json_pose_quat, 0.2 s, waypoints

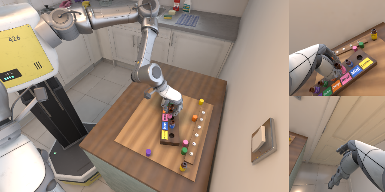R 660 -26 327, 0 0 -100, 100 0 0, 104, tips 9 -10 133, 25 112 135, 7 113 135, -11 113 131. L 586 452 114, 1 1 -100, -80 -61 -1, 13, tips 16 -33 134, 26 -66 136, 6 -60 134, -11 -46 61. Base. Camera 843 67 699, -52 44 -73, 64 77 0
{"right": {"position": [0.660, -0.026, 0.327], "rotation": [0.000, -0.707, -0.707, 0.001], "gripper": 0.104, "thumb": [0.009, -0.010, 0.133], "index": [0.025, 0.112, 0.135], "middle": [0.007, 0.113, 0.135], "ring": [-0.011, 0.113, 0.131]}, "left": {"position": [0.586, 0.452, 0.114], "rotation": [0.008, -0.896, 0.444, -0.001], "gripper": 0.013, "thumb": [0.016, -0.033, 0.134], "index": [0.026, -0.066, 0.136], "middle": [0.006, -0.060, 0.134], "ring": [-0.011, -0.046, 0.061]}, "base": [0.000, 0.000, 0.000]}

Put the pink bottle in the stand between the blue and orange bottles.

{"left": {"position": [0.586, 0.471, 0.106], "rotation": [0.011, -0.898, 0.439, -0.001], "gripper": 0.001, "thumb": [0.017, -0.051, 0.128], "index": [0.024, -0.054, 0.131], "middle": [0.006, -0.056, 0.132], "ring": [-0.011, -0.045, 0.061]}}
